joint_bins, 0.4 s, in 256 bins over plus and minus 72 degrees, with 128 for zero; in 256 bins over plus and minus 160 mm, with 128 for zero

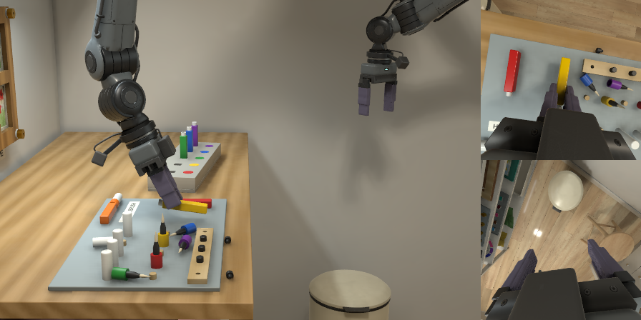R joints -58 12 -3 122 -8 -64 29, 80 -249 139, 0 0 -100, -17 -99 0, 94. L joints 36 66 -115 74 -31 15 -41, 102 488 58, -34 -27 -90, -63 77 1, 16. Torso joints 695. Base. Camera -761 1309 437, 63 -74 -25, -76 -65 0

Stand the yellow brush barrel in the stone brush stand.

128 128 128 128 128 128 128 255 131 139 133 164 138 82 134 30 128 128 128 128
